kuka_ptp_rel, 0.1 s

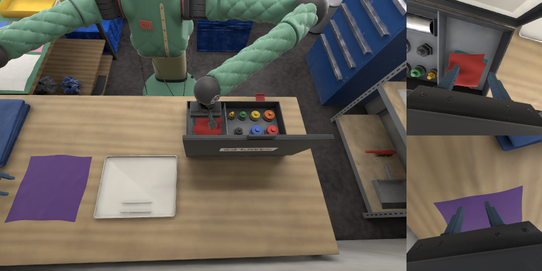R joints 95 46 -90 64 91 -94 -72, 965 -490 67, 0 0 -100, -100 -1 0, 48. L joints 123 49 -118 110 109 -81 -126, 727 249 127, 0 0 -100, 0 -100 0, 66. Torso joints 438. Base. Camera 1109 208 825, -42 5 -91, 2 100 4

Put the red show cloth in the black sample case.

R: PTP_REL {A1 0.03, A2 -0.12, A3 0.04, A4 -0.05, A5 0.00, A6 -0.06, A7 0.07}
L: PTP_REL {A1 0.01, A2 0.11, A3 -0.01, A4 0.05, A5 -0.04, A6 -0.03, A7 -0.04}
